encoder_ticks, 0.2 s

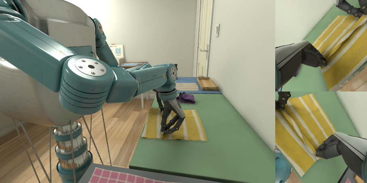R joints 65 11 -80 79 50 -80 51, 459 -10 809, -42 -12 -90, 86 25 -44, 0, tips 15 39 125, 23 49 125, 3 47 125. L joints 13 32 -30 117 11 -73 35, 439 198 799, -1 0 -100, -100 9 1, 0, tips 14 -36 126, 20 -49 125, 5 -48 126. Torso joints 316. Base. Camera 493 -528 1132, -24 92 -30, 97 24 -6
2783,2171,1141,2944,2616,1134,2625,0,15,39,125,23,49,125,3,47,125,2194,2408,1706,3376,2173,1218,2445,0,14,-36,126,20,-49,125,5,-48,126,316,0,0,2048

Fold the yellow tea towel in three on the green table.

2784,2168,1142,2936,2617,1136,2620,0,16,53,120,21,42,122,4,45,123,2198,2406,1706,3372,2175,1218,2444,0,16,-54,121,20,-44,123,5,-46,124,316,0,0,2048
